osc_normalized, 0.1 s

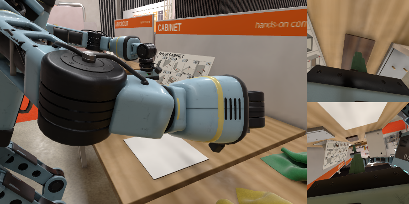R 481 -374 923, 3 94 -35, -100 3 0, 0. L 554 24 852, 0 0 -100, -100 3 0, 0. Base. Camera 138 -803 1139, 45 83 -33, 88 -48 1

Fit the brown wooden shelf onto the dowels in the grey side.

[0.000, 0.000, 0.000, 0.000, 0.000, 0.000, 1.00, 0.000, 0.000, 0.000, 0.000, 0.000, 0.000, 0.99, 0.002, -0.025, 0.000]
